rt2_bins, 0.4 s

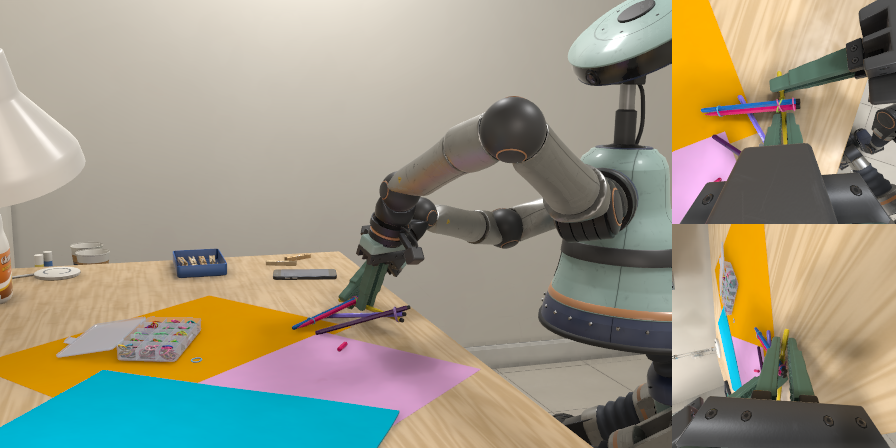R 456 300 28, 29 73 -62, -23 -57 -79, 11. L 408 323 34, 36 -15 -92, -38 -93 0, 7. Camera -229 1531 417, 49 -85 -17, -87 -50 0

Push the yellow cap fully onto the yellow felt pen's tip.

0 128 128 128 128 128 128 255 128 128 128 128 128 128 255
